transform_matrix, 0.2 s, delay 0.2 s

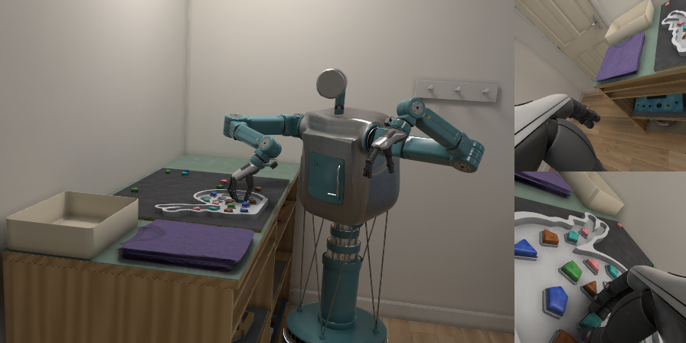R 514 -78 885, 0 0 -100, 88 -47 0, 18, tips 15 29 125, 24 62 126, 6 62 125. L 369 441 1080, 0 0 -100, -100 0 0, 96, tips 15 12 123, 21 -106 124, 4 -106 125. Base. Camera 1696 1480 1406, -61 -76 -21, -79 62 5
right matrix: 0.467 0.884 0.000 0.514 0.884 -0.467 -0.002 -0.078 -0.002 0.001 -1.000 0.885; gripper: 0.018; thumb: 0.015 0.029 0.125; index: 0.024 0.062 0.126; middle: 0.006 0.062 0.125
left matrix: 0.000 -1.000 0.000 0.369 -1.000 0.000 0.000 0.441 0.000 0.000 -1.000 1.080; gripper: 0.096; thumb: 0.015 0.012 0.123; index: 0.021 -0.106 0.124; middle: 0.004 -0.106 0.125
base: 0.000 0.000 0.000

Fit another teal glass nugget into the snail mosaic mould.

right matrix: 0.467 0.884 -0.002 0.514 0.884 -0.467 -0.003 -0.079 -0.003 0.000 -1.000 0.884; gripper: 0.026; thumb: 0.015 0.024 0.124; index: 0.024 0.067 0.126; middle: 0.006 0.066 0.125
